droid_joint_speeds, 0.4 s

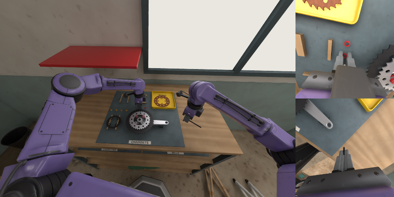R joints 79 41 108 108 -48 -129 -131, 470 -129 124, 0 0 -100, 89 -45 0, 4. L joints 110 26 47 79 -42 -73 -20, 582 179 17, 0 0 -100, -98 -17 0, 14. Torso joints 731. Base. Head 13 46. Camera 129 18 599, 68 15 -72, 22 -98 0

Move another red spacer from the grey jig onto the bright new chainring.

[0.00, 0.00, 0.00, 0.00, 0.00, 0.00, 0.00, 1.00, 0.08, 0.01, 0.01, 0.03, 0.06, -0.07, 0.01, 1.00, 0.000, 0.000, 0.000, 0.000, 0.00, 0.00]
